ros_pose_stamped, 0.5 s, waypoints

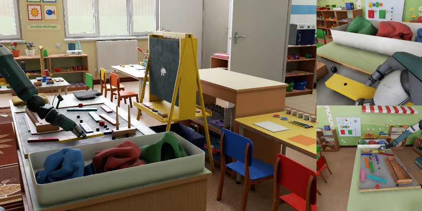R 432 584 40, -13 67 -73, 98 19 0, 13, tips 15 27 124, 16 66 125, 7 44 65. Base. Camera 1856 283 534, -88 41 -25, 42 91 0
pose: {position: {x: 0.4316, y: 0.5843, z: 0.0400}, orientation: {x: -0.593, y: -0.716, z: -0.235, w: 0.283}}
gripper: {position: 0.0134}
thumb: {thumb_x: 0.0149, thumb_y: 0.0266, thumb_z: 0.1239}
index: {index_x: 0.0156, index_y: 0.0664, index_z: 0.1252}
middle: {middle_x: 0.0065, middle_y: 0.0437, middle_z: 0.0653}
base: {forward: 0.0000, left: 0.0000, turn_left: 0.000}

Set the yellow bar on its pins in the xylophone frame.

pose: {position: {x: 0.4300, y: 0.5847, z: 0.1147}, orientation: {x: -0.593, y: -0.716, z: -0.235, w: 0.283}}
gripper: {position: 0.0005}
thumb: {thumb_x: 0.0165, thumb_y: 0.0441, thumb_z: 0.1189}
index: {index_x: 0.0180, index_y: 0.0484, index_z: 0.1198}
middle: {middle_x: 0.0065, middle_y: 0.0447, middle_z: 0.0625}
base: {forward: 0.0001, left: 0.0000, turn_left: 0.000}
